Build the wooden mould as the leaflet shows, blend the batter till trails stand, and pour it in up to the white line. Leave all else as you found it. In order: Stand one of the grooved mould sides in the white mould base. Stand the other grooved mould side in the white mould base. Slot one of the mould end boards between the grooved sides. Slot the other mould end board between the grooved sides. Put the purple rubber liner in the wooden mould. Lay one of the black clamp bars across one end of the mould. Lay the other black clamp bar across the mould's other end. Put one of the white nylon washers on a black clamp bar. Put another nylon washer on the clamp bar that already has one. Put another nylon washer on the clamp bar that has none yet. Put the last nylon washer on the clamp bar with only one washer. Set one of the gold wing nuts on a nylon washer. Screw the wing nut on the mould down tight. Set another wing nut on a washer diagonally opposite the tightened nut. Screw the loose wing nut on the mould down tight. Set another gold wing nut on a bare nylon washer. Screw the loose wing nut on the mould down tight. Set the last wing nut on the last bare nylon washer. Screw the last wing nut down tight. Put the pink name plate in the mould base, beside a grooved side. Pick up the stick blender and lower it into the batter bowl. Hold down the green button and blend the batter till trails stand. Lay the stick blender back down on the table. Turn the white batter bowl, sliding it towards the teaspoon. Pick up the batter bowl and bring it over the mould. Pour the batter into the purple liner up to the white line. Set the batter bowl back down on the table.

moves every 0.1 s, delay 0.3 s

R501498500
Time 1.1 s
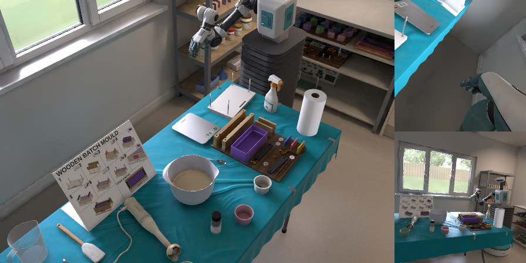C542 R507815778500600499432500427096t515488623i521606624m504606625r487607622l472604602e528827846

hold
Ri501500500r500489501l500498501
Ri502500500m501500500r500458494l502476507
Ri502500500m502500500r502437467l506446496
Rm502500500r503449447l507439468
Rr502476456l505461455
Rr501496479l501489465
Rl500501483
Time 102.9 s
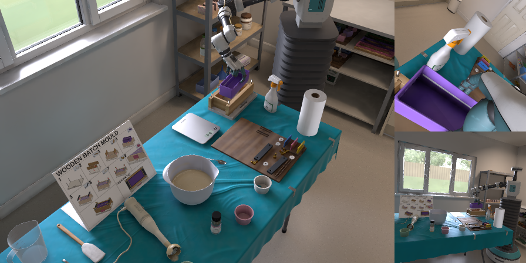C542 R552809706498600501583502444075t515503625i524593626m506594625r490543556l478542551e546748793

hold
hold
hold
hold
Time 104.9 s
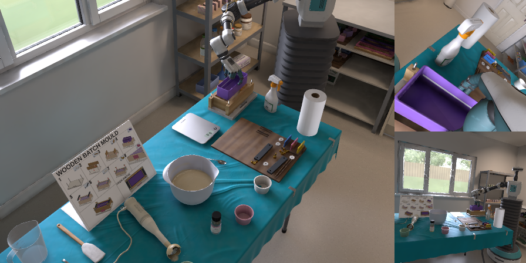C542 R550820713498600502580502441075t515503625i524593626m507594625r490543556l478542551e552760800

R502503501
R501503501
R501503500
R501501500
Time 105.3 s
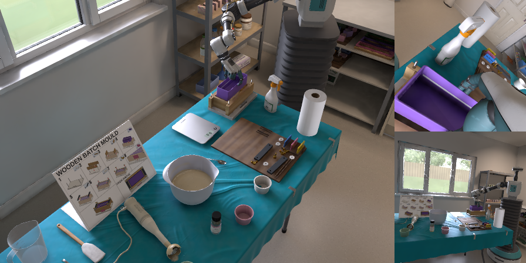C542 R550821713497600500580503441075t515503625i524593626m507594625r490543556l478542551e552760800

hold
R501498500
hold
hold
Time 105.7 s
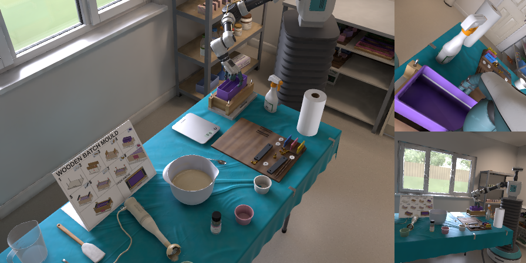C542 R550823713497600500581503441075t515503625i524593626m507594625r490543556l478542551e553762800

hold
R501500501
R501503501
R501509501
R501513500
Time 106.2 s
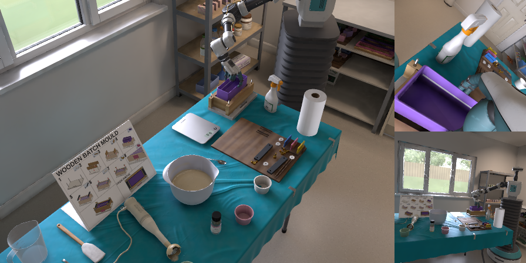C542 R550823713497600500580503441075t515503625i524593626m506594625r490543556l478542551e553762800

R501515500
R502515500
R502513500
R502510500
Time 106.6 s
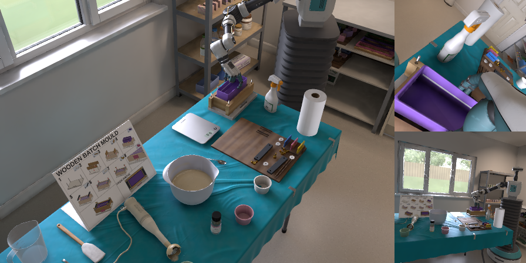C542 R550827713497600500580503441075t515503625i524593626m506594625r490543556l478542551e555765800

R501505500
hold
R501498500500500500500
R501498501
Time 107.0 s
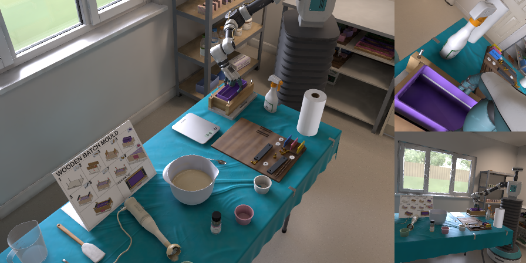C542 R550833713497600500580503441075t515503625i524593626m507594625r490543556l478542551e558770798

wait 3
Rt500507500i500496500m499496500
R501497500t500502500i500499500m500499500
Rt500499500i500501500m500501500
R501496500t500497500i500503500m500504500
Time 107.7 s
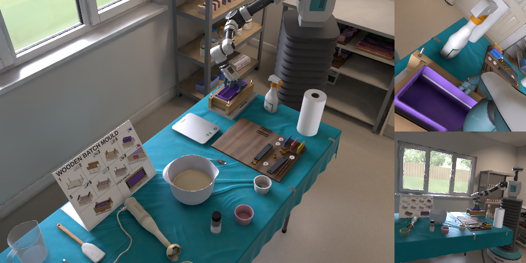C542 R550834713497600500580503441075t515503625i524593626m507594625r490543556l478542551e559771798

R501495500t500495500i500505500m500505500
R501495500t500488499i500507500m500510500r500499502l501498502
R501496501t500490499r500498506l500499503
Ri500505499r500499505l501498506
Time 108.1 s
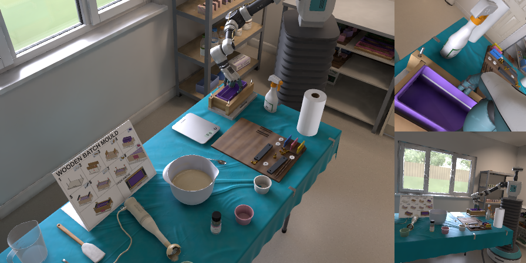C542 R550834713497600500580503441079t515501625i524595626m506595625r490543556l478542551e558771798

Rr500499503l500499503
Rr500500502l501498503
Rr500500502l501499503
R502496500t500511501i500486501m500489500r500500504l501500503
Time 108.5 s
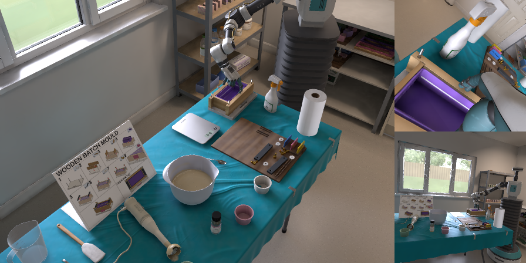C542 R550833713497600500580503441096t515490624i524603625m506605626r490541561l478540554e558770798

R502491500t500514501
R501489500t500513500i500488500m500489500
R501492500t500510500i500491500m500488500l500500501
Rt500512500i500489500m500488500
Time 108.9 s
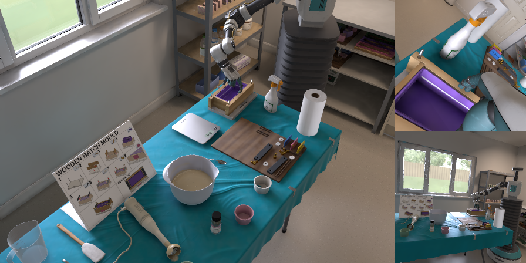C542 R550832713497600500580503441087t515495625i524596626m506599626r490541565l479539559e558770798

Rt500514500i500489500m500488500
Rt500511500i500489500m500488500
Rt500509500i500494500m500489500
Rt500502500i500494500m500494500
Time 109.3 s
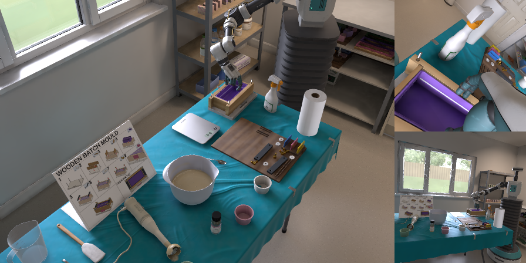C542 R550830713497600500580503441058t515511625i524582626m506584626r490541566l479539560e557768799

Rt500503500m500497500
Rt500502499i500496499m500498499l500500499 B502500504
Rt500507499i499496499m500495499r500500498l500500498 B508499514
Rt500501500i500501500m500499500r500499500l501500500 B516497528
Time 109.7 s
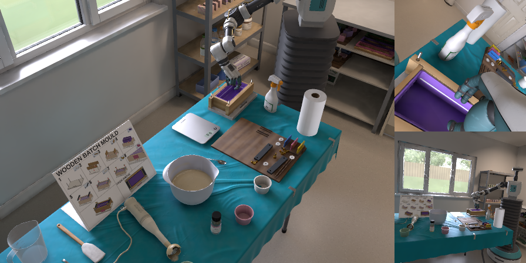C542 R550830713497600500580503441038t515520625i524573626m506573626r490541566l479539560e557768799

Ri500502500l500500501 B524496543
Rl500500501 B531495555
Rm500501500r500500501 B537495564
Rt500499500m500501500 B540494571
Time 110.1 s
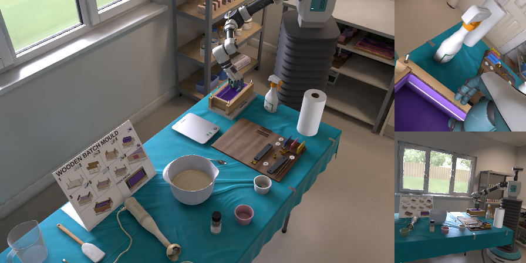C542 R554830703497600500584502445031t515524624i524571625m506570625r490540565l479539559e556768791

B542495576
B543495577
B542495575
B540495571
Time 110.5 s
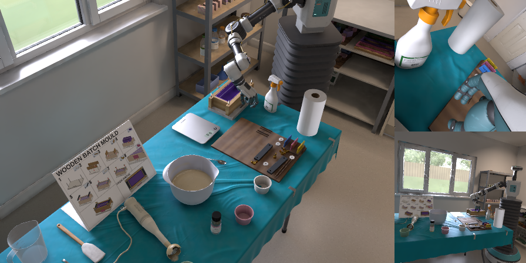C542 R571830666497600500593502462035t515522624i524572625m506572625r490540566l479539560e556768756

B535495562
B529496552
B522497541
B515498527
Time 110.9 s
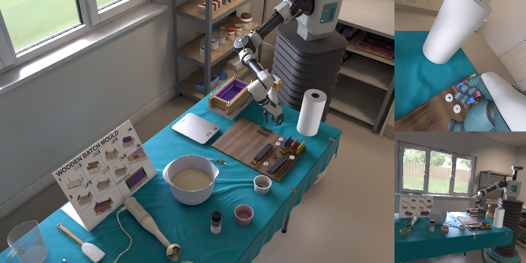C542 R599830630497600499598503483035t515522624i524572625m506572625r490540566l479539560e564768714

B507498512
hold
hold
hold
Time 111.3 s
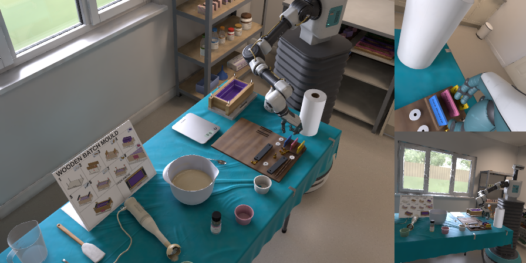C542 R615830615497600499600503493035t515522624i524572625m506572625r490540566l479539560e573767692

hold
hold
hold
hold
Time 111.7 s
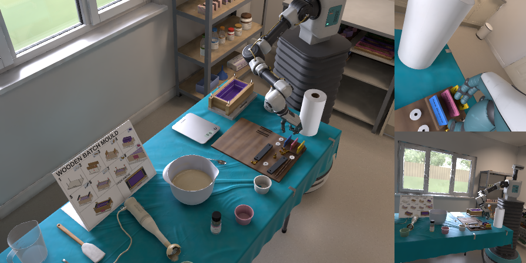C542 R614830616497600499600503493035t515522624i524572625m506572625r490540566l479539560e573768691

hold
R496500500500502500500
R491504498500506500500
R481509494500511500500
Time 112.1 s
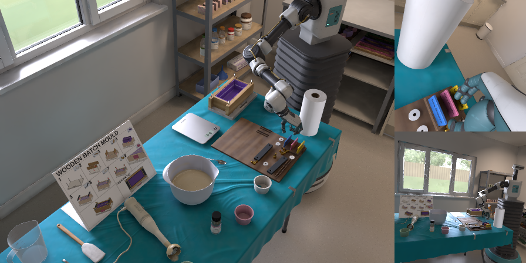C542 R614830615497600499600503493035t515522624i524572625m506572625r490540566l479539560e574768691

R473514491500516499500
R467517489500519499500
R466518489500520499500
R465518488500521499500
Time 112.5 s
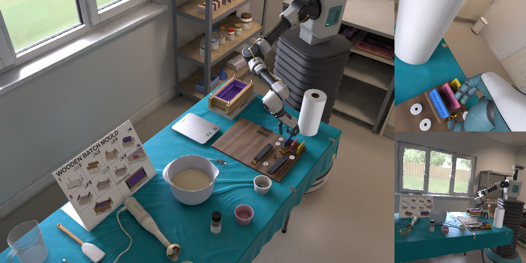C542 R609833613497600499599502483035t515522624i524572625m506572625r490540566l479539560e573767691

R465518488500520499500
R466518488500520500500
R469516490500518500500
R476512493500514500500
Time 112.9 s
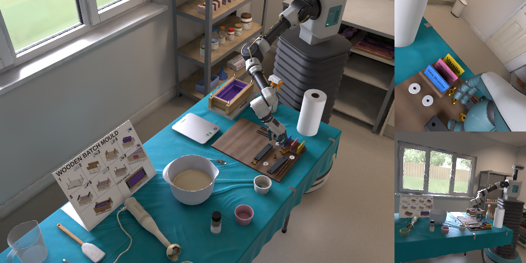C542 R596840609499600500590501457035t515522624i524572625m506572625r490540566l479539560e572766692

R485507495499509500500
R494503498499505500500
hold
hold
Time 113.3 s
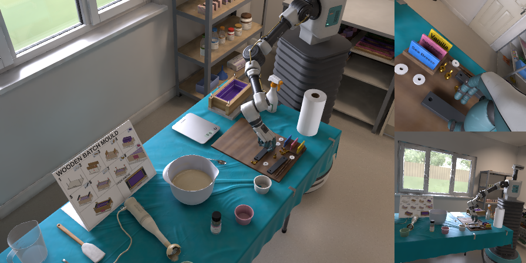C542 R584847605500600501579500439035t515522624i524572625m506572625r490540566l479539560e574769691

hold
hold
R501501501
R501504501
R501508501
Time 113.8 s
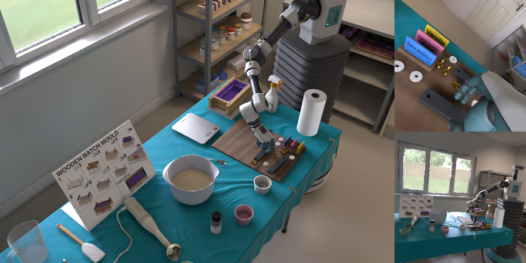C542 R583848604500600500577500436035t515522624i524572625m506572625r490540566l479539560e574769691

R501510500
R501509501
R501506501
hold
